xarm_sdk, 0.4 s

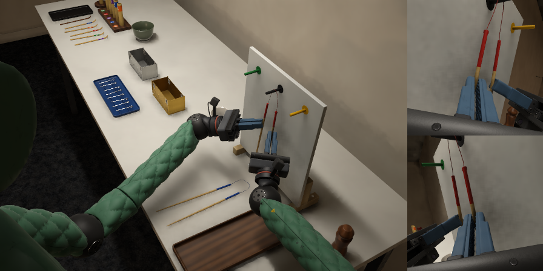R 883 -123 240, 90 28 32, 31 -95 -2, 5. L 920 -67 239, 17 -93 32, -98 -17 0, 4. Camera -23 -352 1044, 67 34 -66, 46 -89 2
right.set_servo_cartesian([882.6, -123.5, 239.5, -3.2, -71.3, -159.2])
right.set_gripper_position(36)
left.set_servo_cartesian([920.3, -67.2, 239.0, 0.2, -71.6, 99.8])
left.set_gripper_position(34)

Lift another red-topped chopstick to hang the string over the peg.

right.set_servo_cartesian([881.8, -124.0, 239.7, -3.2, -71.3, -159.2])
right.set_gripper_position(129)
left.set_servo_cartesian([919.9, -66.2, 238.8, 0.2, -71.6, 99.8])
left.set_gripper_position(127)
